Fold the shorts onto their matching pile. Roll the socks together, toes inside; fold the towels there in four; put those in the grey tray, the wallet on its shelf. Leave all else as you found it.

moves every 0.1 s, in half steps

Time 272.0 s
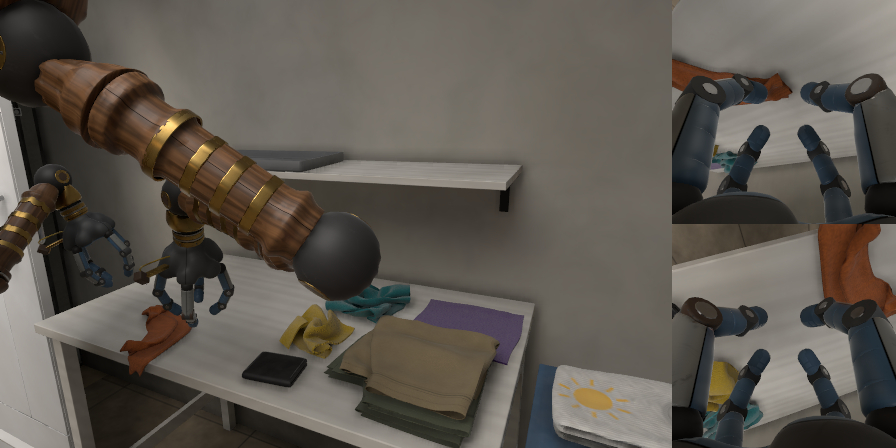C515 R422603476488595529490470595055t500462679i538500679m500538679r462500679e501543380 L351603534536593511411531532057t500538679i537500679m500462679r463500679e307592438

hold
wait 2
L497498499
L496498500
hold
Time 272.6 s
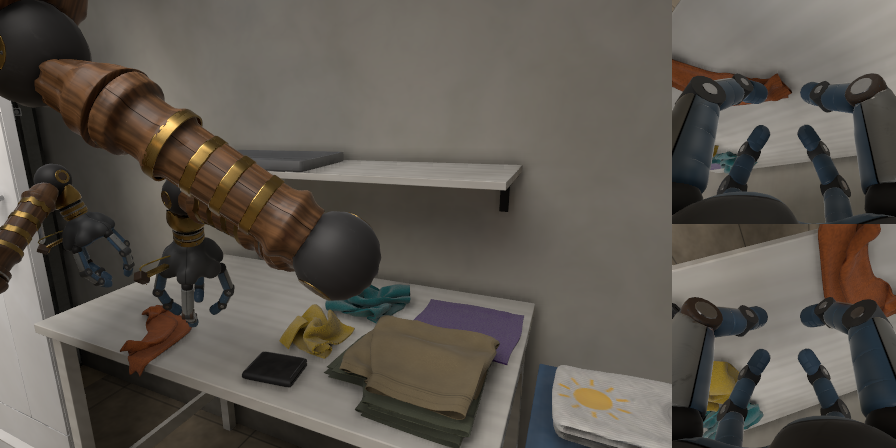C515 R422603476488595529490470595055t500462679i538500679m500538679r462500679e501543380 L350603534536593511411531532057t500538679i537500679m500462679r463500679e307592439

hold
L497500499
hold
Lt500502500i502500500m500498500r498500500
L503500496t500507500i508500500m500493500r492500500
L510500493500502500500t500513500i513500500m500487500r487500500
L516498487501504502500t500516500i517500500m500484500r483500500
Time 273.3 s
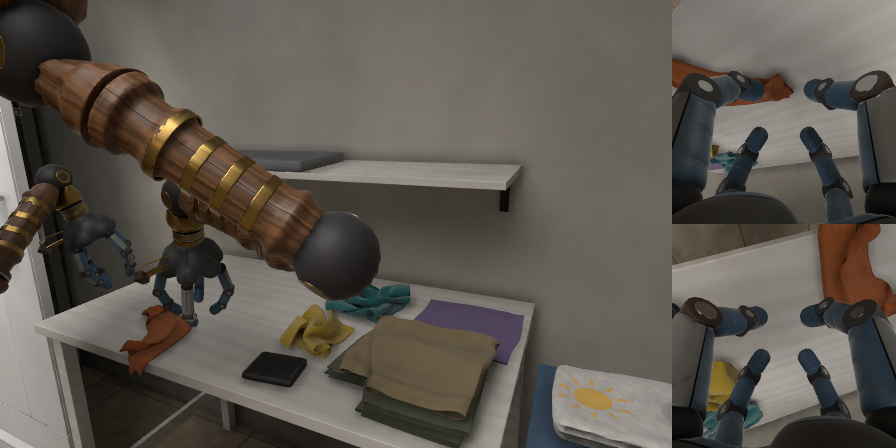C515 R422603476488595529490470595055t500462679i538500679m500538679r462500679e501543380 L351603533536593511411531533070t500545679i544500679m500456679r456500679e307592438

L521498484501504502500t500517500i518500500m500482500r482500500
L523500484500504500500t500517500i518500500m500482500r482500500
L525500483500504500500i513500500r487500500
L525500483500506500500
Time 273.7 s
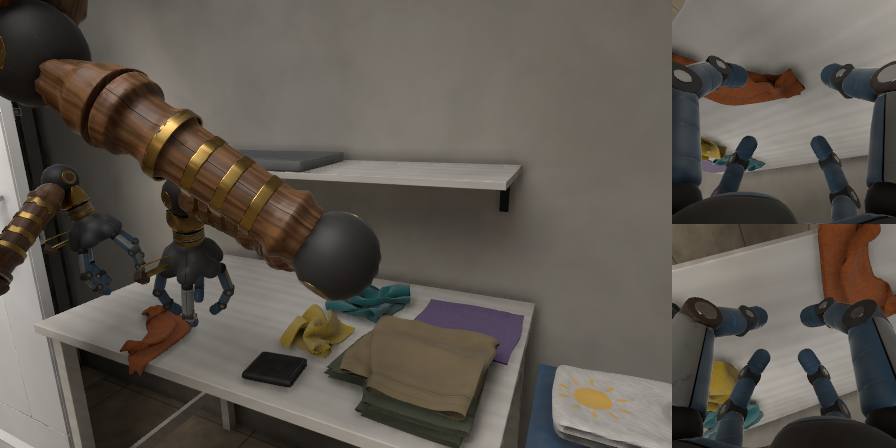C515 R422603476488595529490470595055t500462679i538500679m500538679r462500679e501543380 L356603530535593510411530535108t500564679i563500679m500437679r437500679e307592437

L523502484501506502500
L523502484501504502500
L526502484500504500500
L526502484500506500500
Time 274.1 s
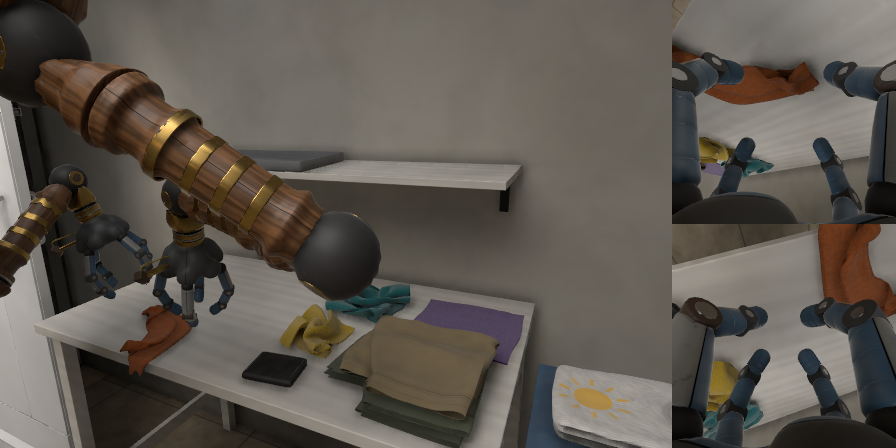C515 R422603476488595529490470595055t500462679i538500679m500538679r462500679e501543380 L363604526534593509412528539115t500567679i568500679m500433679r432500679e307591436

L523502484502506499500
L523502484502506499500
R496500500502498499500 L523502484501506502500
L523502484501506502500
